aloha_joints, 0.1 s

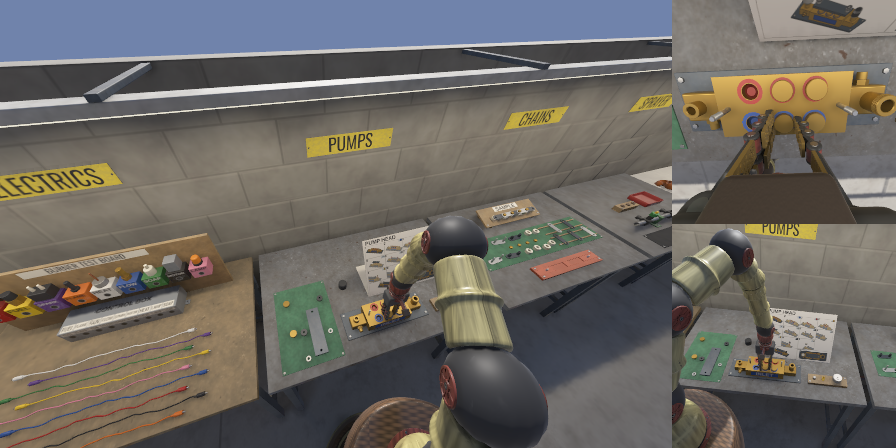R joints 2 26 43 92 0 18 -23, 529 -15 76, 0 0 -100, 35 -94 0, 30. Torso joints 415. Base. Camera 62 197 1058, 72 5 -69, 7 -100 0
[0.032, 0.459, 0.746, 1.613, 0.001, 0.321, -0.394, 0.23, 0.415, 0.000, 0.000, 0.000]

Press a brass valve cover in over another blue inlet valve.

[0.031, 0.458, 0.744, 1.614, -0.002, 0.323, -0.391, 0.30, 0.415, 0.000, 0.000, 0.000]
